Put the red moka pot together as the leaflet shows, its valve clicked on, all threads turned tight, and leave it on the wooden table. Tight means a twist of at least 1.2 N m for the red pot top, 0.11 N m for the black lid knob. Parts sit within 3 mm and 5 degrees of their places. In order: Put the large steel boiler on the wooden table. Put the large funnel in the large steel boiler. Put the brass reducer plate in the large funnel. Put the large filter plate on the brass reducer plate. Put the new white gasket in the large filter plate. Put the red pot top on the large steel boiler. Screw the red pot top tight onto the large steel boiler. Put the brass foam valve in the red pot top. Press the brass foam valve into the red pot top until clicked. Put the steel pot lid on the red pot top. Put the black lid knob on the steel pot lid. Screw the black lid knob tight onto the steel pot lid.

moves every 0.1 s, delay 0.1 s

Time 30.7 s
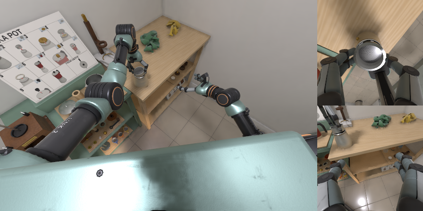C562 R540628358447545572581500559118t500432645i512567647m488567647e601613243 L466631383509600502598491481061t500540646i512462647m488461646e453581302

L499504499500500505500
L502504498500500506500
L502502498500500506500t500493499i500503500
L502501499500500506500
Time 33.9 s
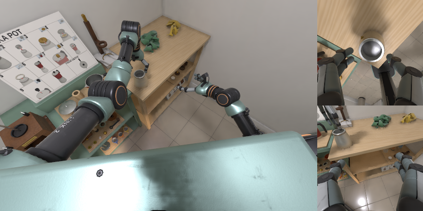C562 R540628358447545572581500559118t500432645i512567647m488567647e601613243 L465629382497600503599504483072t500545645i512456647m488456647e456579302

L464499487508491495500t500489500i500512500m500512500
L456501482509489495500t500489500i500512500m500512500
L451502477509487496500t500489500i500513500m500512500
L450504473508487496500t500488500i500513500m500512500
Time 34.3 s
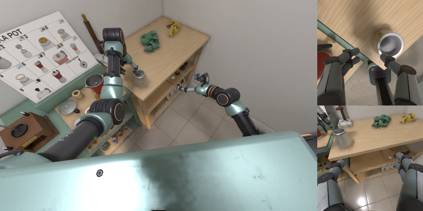C562 R540628358447545572581500559118t500432645i512567647m488567647e601613243 L449629377502599516600498498043t500531645i512470647m488471647e451595294

L452506471506487497500t500498499i500503499m500502499
L455510467502487498500t500499500i500502500m500501500
L456514463499486499500t500499500i500502500m500501500
L460516461497487499500t500495499i500505499m500504499
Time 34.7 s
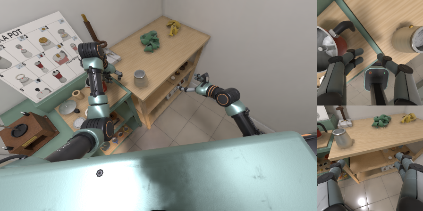C562 R541628358447545572581500559118t500432645i512567647m488567647e601613243 L427634361502597523598494520030t500524645i512477647m488477647e435612278

L465518460495487500500t500500501i500502500m500501500
L470520461493488500500t500500501i500501500m500501500
L475521462492489500500t500497500i500503500m500502500
L482517471493492500500t500494498i500505499m500504499
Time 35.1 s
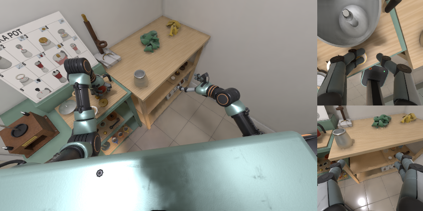C562 R541628358447545572581500559118t500432645i512567647m488567647e601614243 L414642345499599514592496538025t500522646i512481647m488479646e423618265

L489513480495494500500t500497500i500501500m500503500
L495508489497497500500t500498500i500501500
L498504496t500501501i500498501m500499501
L500502498m500500501
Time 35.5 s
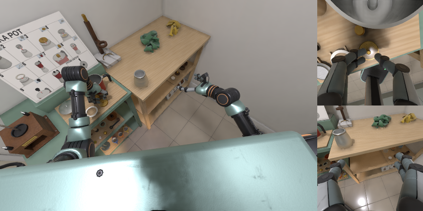C562 R541628358447545572581500559118t500432645i512567647m488567647e601614243 L411646339498600509590498543019t500519645i512483646m488482646e420619261

Li500499500
Lm500501500
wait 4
L500499500
hold
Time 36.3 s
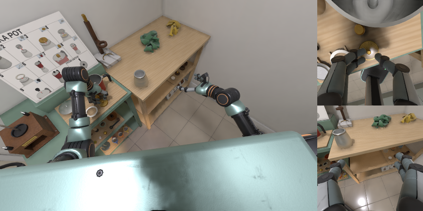C562 R541628358447545572581500559118t500432645i512567647m488567647e601614243 L411647339498600509590498543020t500519645i512482646m488482647e420619261

hold
L500501500498499500500
L500503501495499499500
L500506502494499499500
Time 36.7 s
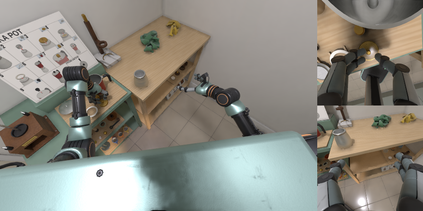C562 R541628358447545572581500559118t500432645i512567647m488567647e601614243 L411648339499600505590499544020t500519645i512482646m488482647e421618263

L500510502495499499500
L500510500497500499500
L500506499
L500502499
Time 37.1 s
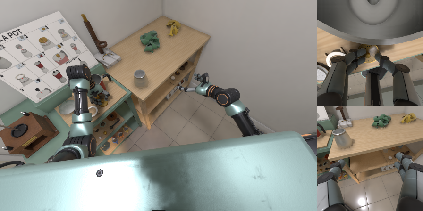C562 R541628358447545572581500559118t500432645i512567647m488567647e601614243 L411652340500600500590500544020t500519645i512482646m488482647e422617265

hold
hold
Lt500495500i500505500m500505500
hold
Lt500495500m500505500
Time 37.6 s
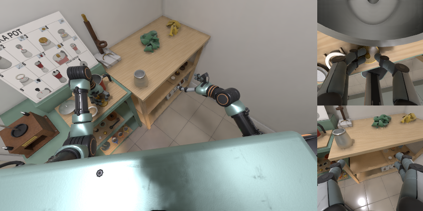C562 R541628358447545572581500559118t500432645i512567647m488567647e601614243 L411652340500600500590500544014t500516646i512485647m488485647e422617265

Lt500495500i500505500m500506500
Lt500495500i500505500m500506500
Lt500495500i500505500m500506500
Lt500495500i500505500m500506500
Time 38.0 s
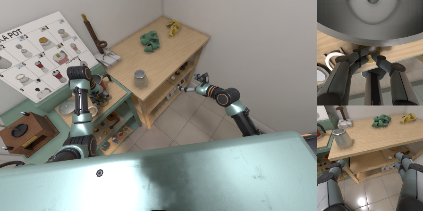C562 R541628358447545572581500559118t500432645i512567647m488567647e601614243 L411652340500600500590500544003t500511646i512490647m488491647e422618265

Lt500499500i500501500m500501500
Lt500496498i500503498m500503498
Lt500493496i500505497m500505497
L500498499
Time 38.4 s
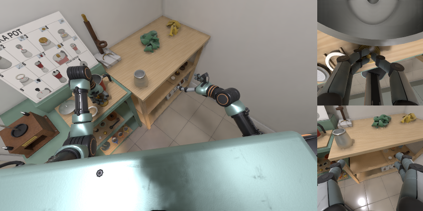C562 R541628358447545572581500559118t500432645i512567647m488567647e601614243 L411652340500600500590500544000t500509645i512491646m488492647e422618265

L500496499m500505498
L500493499502500500500
L500488499505500501500
L500487498506500502500
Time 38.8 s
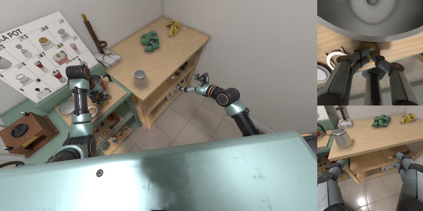C562 R541628358447545572581500559118t500432645i512567647m488567647e601614243 L411650340500600502590499544000t500509645i512492646m488493646e421618264

L500490498505500501500
L500495499503500501500
L499497499
hold
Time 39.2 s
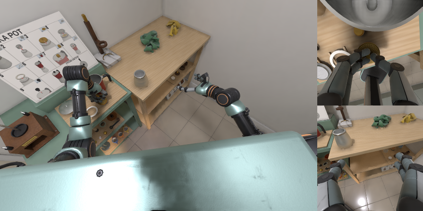C562 R541628358447545572581500559118t500432645i512567647m488567647e601614243 L411646340497600509590499544000t500509645i512492646m488493646e421619262

L500499499
hold
L501497502501499499500
L503495506504498498500
L508490514508498497500
